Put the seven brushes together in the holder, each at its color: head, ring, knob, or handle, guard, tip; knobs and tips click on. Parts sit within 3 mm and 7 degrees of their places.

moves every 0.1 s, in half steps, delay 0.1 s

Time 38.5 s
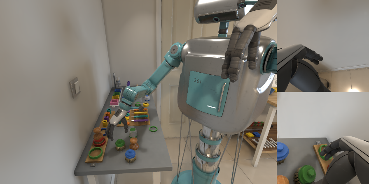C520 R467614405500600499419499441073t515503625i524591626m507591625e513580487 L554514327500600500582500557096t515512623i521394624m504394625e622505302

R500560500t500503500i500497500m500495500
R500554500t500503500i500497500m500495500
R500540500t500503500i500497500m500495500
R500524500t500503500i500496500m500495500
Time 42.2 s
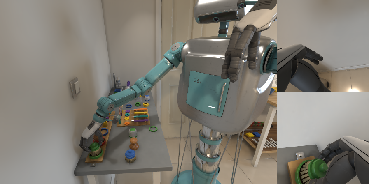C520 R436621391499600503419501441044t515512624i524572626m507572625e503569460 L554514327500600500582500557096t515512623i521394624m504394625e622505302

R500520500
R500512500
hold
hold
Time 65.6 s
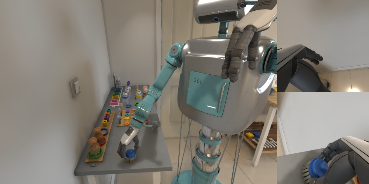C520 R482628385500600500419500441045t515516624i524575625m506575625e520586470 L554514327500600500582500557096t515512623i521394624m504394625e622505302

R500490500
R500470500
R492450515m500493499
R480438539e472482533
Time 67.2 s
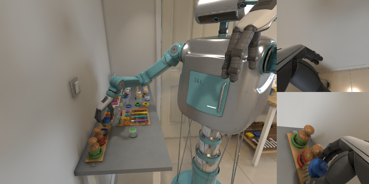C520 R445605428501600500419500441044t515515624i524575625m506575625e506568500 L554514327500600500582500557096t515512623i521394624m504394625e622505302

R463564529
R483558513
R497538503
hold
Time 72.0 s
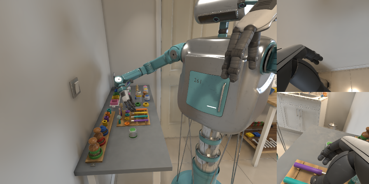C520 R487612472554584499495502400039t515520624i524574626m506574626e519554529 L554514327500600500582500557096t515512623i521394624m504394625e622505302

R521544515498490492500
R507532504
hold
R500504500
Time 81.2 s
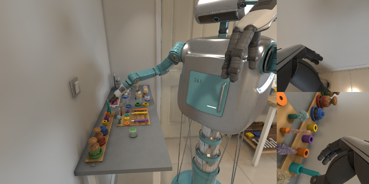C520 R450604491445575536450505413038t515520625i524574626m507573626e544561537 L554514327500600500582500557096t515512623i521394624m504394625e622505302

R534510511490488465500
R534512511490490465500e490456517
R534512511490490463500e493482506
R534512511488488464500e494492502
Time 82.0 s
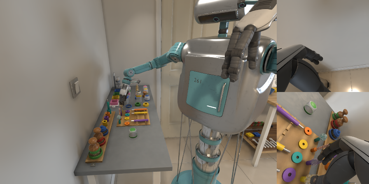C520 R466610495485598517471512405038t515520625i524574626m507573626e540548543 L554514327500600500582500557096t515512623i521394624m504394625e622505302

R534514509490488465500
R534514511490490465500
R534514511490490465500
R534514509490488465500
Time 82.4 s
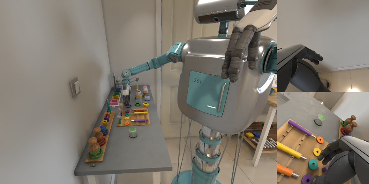C520 R473613497507599510480511403038t515520625i524574626m507573626e536547542 L554514327500600500582500557096t515512623i521394624m504394625e622505302

R534516509490488463500
R534516511490488463500
R534516511490488465500
R534516509491490467500
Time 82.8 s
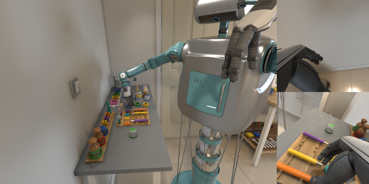C520 R483616499535594504493506400038t515520625i524574626m507573626e529546539 L554514327500600500582500557096t515512623i521394624m504394625e622505302

R534516509493490467500
R529514508494490471500
R521510507494492479500
R513506502496496487500
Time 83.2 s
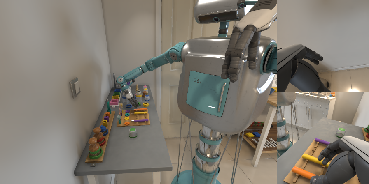C520 R490619501554584502501501400038t515520625i524574626m507573626e523549535 L554514327500600500582500557096t515512623i521394624m504394625e622505302

hold
hold
hold
R507520502t500507500i499493500m499494500
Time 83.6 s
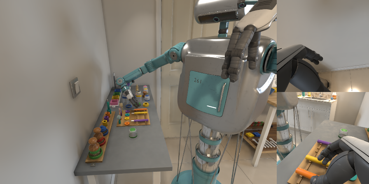C520 R491619501557582501502500400038t515520625i524574626m507573626e522551533 L554514327500600500582500557096t515512623i521394624m504394625e622505302

R515538502
R515548500i500492500m500494500
R508544500t500505499i500492499m500494499
R504534501t500505500i500493500m500494500
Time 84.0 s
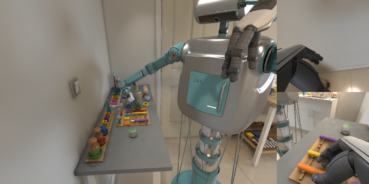C520 R494627502558582501502500400025t515526625i524566626m506567626e523555532 L554514327500600500582500557096t515512623i521394624m504394625e622505302

R502520499i500493500m500494500
R500508500500500500500t500503500i500494500m500495500
Rt500504500i500498500m500494500
Rt500505500i500499499m500494500
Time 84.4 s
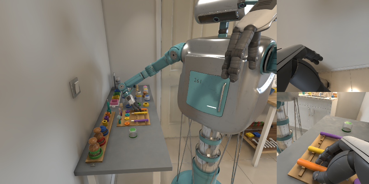C520 R494631501558582501502500400014t515531624i524560626m506561626e523559529 L554514327500600500582500557096t515512623i521394624m504394625e622505302

Rm500499500
Rt500502499i499495498m500498498
Rt500505498i499492498m500496497
Rt501509497i498491498m499493497
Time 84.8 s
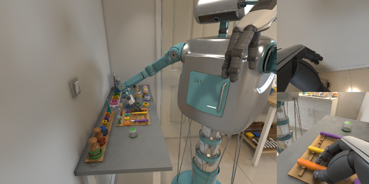C520 R494631502558582501502500400012t515533625i524560626m507560626e523559529 L554514327500600500582500557096t515512623i521394624m504394625e622505302

Rt501510497
hold
hold
R499480502e498478513
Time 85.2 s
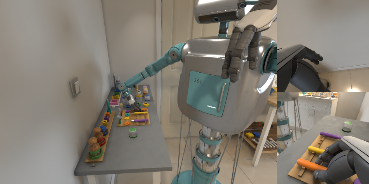C520 R494631501558582501502500400010t515533624i524559626m506559626e523559529 L554514327500600500582500557096t515512623i521394624m504394625e622505302

R499456502m500494497
R501426502
R500406500
R498394499500500500500
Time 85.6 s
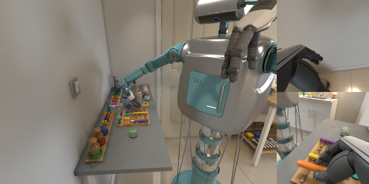C520 R494620502557582501502500400010t515533624i524558626m506558625e524551534 L554514327500600500582500557096t515512623i521394624m504394625e622505302

R495392495501502502500
R490394495502504508500
R484398494504506515500
R473416491507508523500
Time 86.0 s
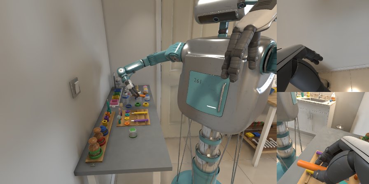C520 R492597501553585502500502400010t515533624i524558626m506558625e528540540 L554514327500600500582500557096t515512623i521394624m504394625e622505302

R463440486508510529500
R458468485509512531500
R458490485509512533500
R458506485510512535500
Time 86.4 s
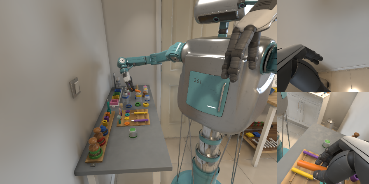C520 R483587498534594504492507401010t515533624i524558626m506558625e532541542 L554514327500600500582500557096t515512623i521394624m504394625e622505302

R458514483510512535500t500510497m500496499
R458520483509510533500
R460522482509510533500e509504502
R460520482510512535500e511504503
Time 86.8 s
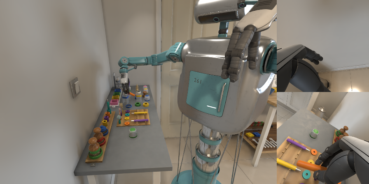C520 R474590495511599509482511402010t514533624i524558626m506558626e534543542 L554514327500600500582500557096t515512623i521394624m504394625e622505302

R460520484510512535500e511504503
R460522484510510535500
R458522483510510535500
R458522483510512535500
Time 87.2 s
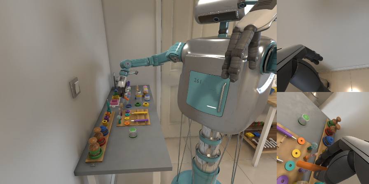C520 R464595491487598517471512405010t514533624i524558626m506558626e536543543 L554514327500600500582500557096t515512623i521394624m504394625e622505302

R460522482508512535500
R460522482508510535500
R458522483510510535500t502511497i499494498m500495497
R458522483510512535500
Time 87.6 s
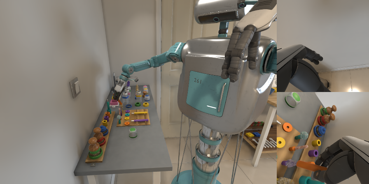C520 R454599488465590525460510409010t514533624i524558626m506558626e535545542 L554514327500600500582500557096t515512623i521394624m504394625e622505302

R458524483510512535500
R458524483510510535500
R458524483510510535500
R458524483509512533500
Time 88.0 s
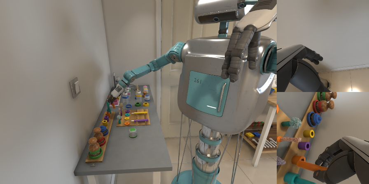C520 R445603484447577534451505413010t515533624i524558626m506558625e533551539 L554514327500600500582500557096t515512623i521394624m504394625e622505302

R460522484509512531500
R469516486507508525500
R481512491507504517500
R491506496505502509500
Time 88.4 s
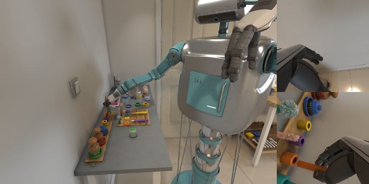C520 R437607481435563542445499417010t515533624i524558626m506558625e534567529 L554514327500600500582500557096t515512623i521394624m504394625e622505302

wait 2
R500502500
hold
R500504500498500499500
R500510500493500496500
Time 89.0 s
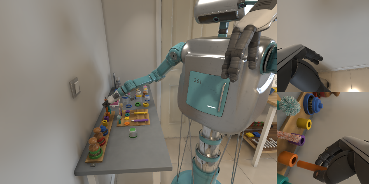C520 R436607481434561544444499417010t515533624i524558626m506558625e535570527 L554514327500600500582500557096t515512623i521394624m504394625e622505302

R500518500493500496500
R500522500
R502520499
hold
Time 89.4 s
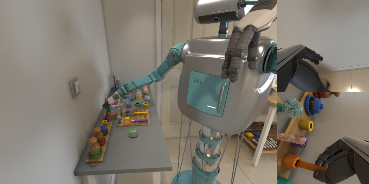C520 R436611481435564541444497417010t515533624i524558626m506558625e535571527 L554514327500600500582500557096t515512623i521394624m504394625e622505302

hold
hold
R498514501
R498530501
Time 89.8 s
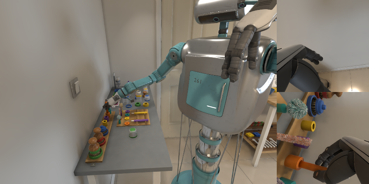C520 R436612481435564541444497417010t515533624i524558626m506558625e536571526 L554514327500600500582500557096t515512623i521394624m504394625e622505302

R500536500t503511497m500496499
R501532498
R500520500
hold
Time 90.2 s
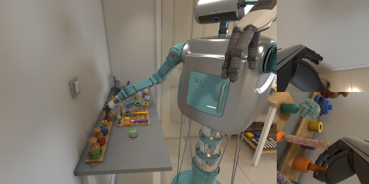C520 R436618481435564541444497417010t515533624i524558626m507558626e537574524 L554514327500600500582500557096t515512623i521394624m504394625e622505302

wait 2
Rt501506498i500497499m500498499
Rt501500500i500501500m500500501
Rt500499500m500501500
Rt500498500i500502500m500502500
Rt500498500i500502500m500503499
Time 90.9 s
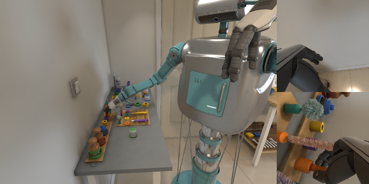C520 R436619481435564541444497417013t515531624i524559626m507559626e537575523 L554514327500600500582500557096t515512623i521394624m504394625e622505302

R500500500t500497500i500503500m500503500
Rt500494500i500509500m500508500
Rt500496500i500507500m500506500
Rt501498500
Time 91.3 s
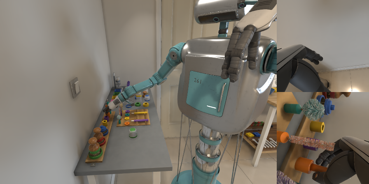C520 R436619481435564541444497417020t515528624i524563626m507563626e537575523 L554514327500600500582500557096t515512623i521394624m504394625e622505302

hold
hold
hold
hold
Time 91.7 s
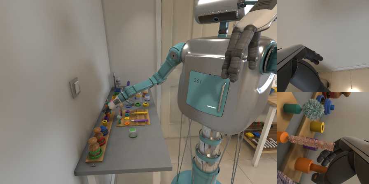C520 R436619481435564541444497417026t515526624i524567626m507567626e537575523 L554514327500600500582500557096t515512623i521394624m504394625e622505302

hold
hold
hold
hold
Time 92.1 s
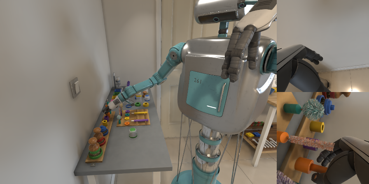C520 R436619481435564541444497417026t515526624i524567626m507567626e537575523 L554514327500600500582500557096t515512623i521394624m504394625e622505302

hold
hold
hold
hold
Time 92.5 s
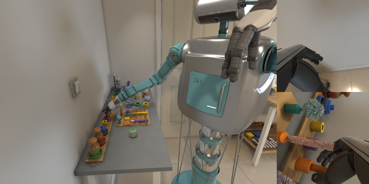C520 R436619481435564541444497417026t515526624i524567626m507567626e537575523 L554514327500600500582500557096t515512623i521394624m504394625e622505302

R509480495
R519458488499498498500t500495500i500505500m500505500
R532434480499498496500t500494500i500506500m500506500e495464533
R541424476497498490500e492456538
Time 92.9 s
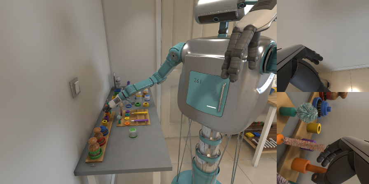C520 R438615480435564541445497417028t515525624i524568626m507568626e537573525 L554514327500600500582500557096t515512623i521394624m504394625e622505302

R546440479494494481500e484446540
R547470482492490471500
R544492485490488465500i500500499
R538502489490488463500
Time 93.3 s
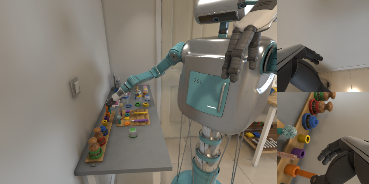C520 R447604475442573536448501414038t515520624i524573626m507573626e534562533 L554514327500600500582500557096t515512623i521394624m504394625e622506302

R537508490490488465500
R535508490490488465500
R535508490490488465500
R535508490490488465500
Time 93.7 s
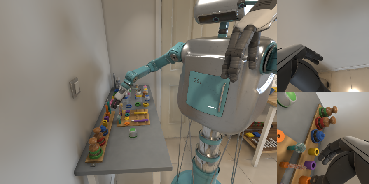C520 R456605473460588526457507410038t515520624i524573625m507573626e529551537 L554514327500600500582500557096t515512623i521394624m504394625e622506302

R537508490490488463500
R537508490490488463500
R537510490490488465500
R537512490490488465500
